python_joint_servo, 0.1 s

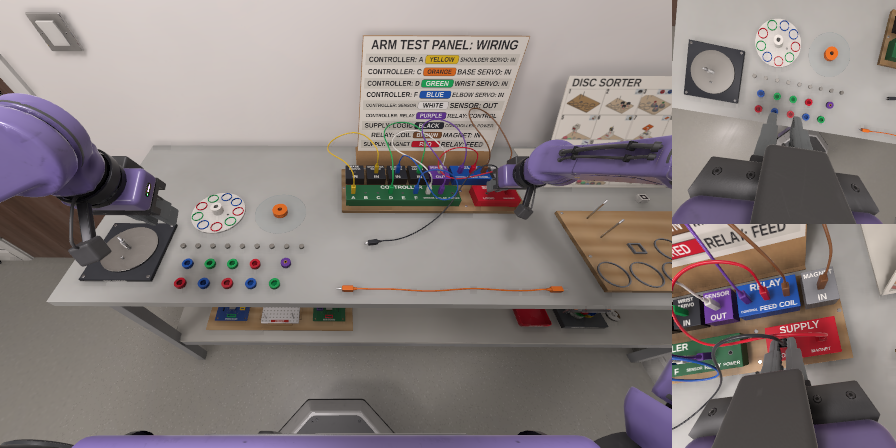R joints 132 31 2 81 -17 -19 -5, 664 -426 78, 56 0 -83, 0 -100 0, 11. L joints 169 76 35 132 -50 -100 80, 422 290 244, 37 0 -93, 0 -100 0, 21. Torso joints 686. Head 0 52. Camera 126 0 596, 62 0 -78, 0 -100 0
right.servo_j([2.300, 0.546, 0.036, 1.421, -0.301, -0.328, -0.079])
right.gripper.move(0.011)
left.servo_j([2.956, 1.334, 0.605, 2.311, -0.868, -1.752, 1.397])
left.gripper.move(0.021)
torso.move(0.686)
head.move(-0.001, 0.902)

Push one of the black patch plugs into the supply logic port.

right.servo_j([2.297, 0.546, 0.038, 1.420, -0.301, -0.327, -0.081])
right.gripper.move(0.000)
